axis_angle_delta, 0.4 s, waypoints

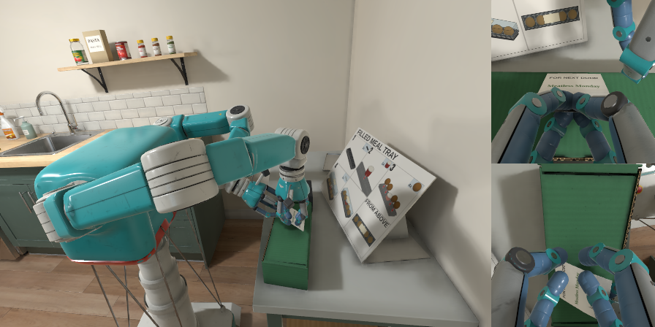R 519 -129 167, 0 -1 -100, -56 83 -1, 18, tips 0 -16 123, 16 0 123, 0 16 123, -15 0 123. L 494 -59 143, 83 -16 -53, 23 -77 59, 0, tips 0 5 121, 6 0 122, 0 -6 122, -6 0 122. Base. Camera 472 -659 584, -11 90 -42, 99 7 -11

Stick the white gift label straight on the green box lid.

right position: 0.0 0.0 0.0; gripper: 1.8; index: 0.1 0.0 0.0; middle: 0.0 0.0 0.0; ring: 0.0 0.0 0.0
left position: 0.0 -0.3 -0.2; rotation: -0.70 -0.04 -0.71 0.7; thumb: 0.0 -1.5 -1.1; index: -2.5 0.0 -1.9; middle: 0.1 2.4 -1.9; ring: 2.4 0.2 -1.8
base: 0.0 0.0 0.0
